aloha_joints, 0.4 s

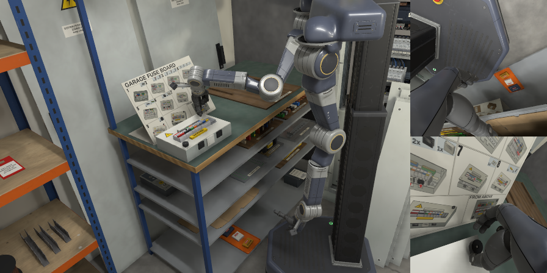R joints -47 53 55 62 -77 -88 75, 563 -143 936, -1 0 -100, 24 -97 0, 42, tips 7 15 124, 24 71 125, 6 72 126, -10 40 66, -21 39 59. L joints 37 -10 2 17 71 -37 47, 171 93 513, 72 -58 -38, 49 6 87, 96, tips 15 12 123, 21 -106 124, 4 -106 125, -13 -107 122, -28 -104 102. Torso joints 661. Base. Camera 163 1231 1616, 23 -84 -50, -97 -21 -10
[0.651, -0.166, 0.037, 0.294, 1.231, -0.644, 0.818, 1.00, 0.015, 0.012, 0.123, 0.021, -0.106, 0.124, 0.004, -0.106, 0.125, -0.013, -0.107, 0.122, -0.028, -0.104, 0.102, -0.828, 0.927, 0.963, 1.082, -1.346, -1.535, 1.306, 0.44, 0.007, 0.015, 0.124, 0.024, 0.071, 0.125, 0.006, 0.072, 0.126, -0.010, 0.040, 0.066, -0.021, 0.039, 0.059, 0.661, 0.000, 0.000, 0.000]

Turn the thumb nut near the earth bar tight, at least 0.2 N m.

[0.649, -0.169, 0.043, 0.298, 1.230, -0.646, 0.815, 1.00, 0.015, 0.012, 0.123, 0.021, -0.106, 0.124, 0.004, -0.106, 0.125, -0.013, -0.107, 0.122, -0.028, -0.104, 0.102, -0.880, 0.929, 0.943, 1.068, -1.349, -1.574, 1.373, 0.36, 0.016, 0.023, 0.124, 0.024, 0.071, 0.125, 0.006, 0.072, 0.126, -0.010, 0.040, 0.066, -0.021, 0.039, 0.059, 0.661, 0.000, 0.000, 0.000]
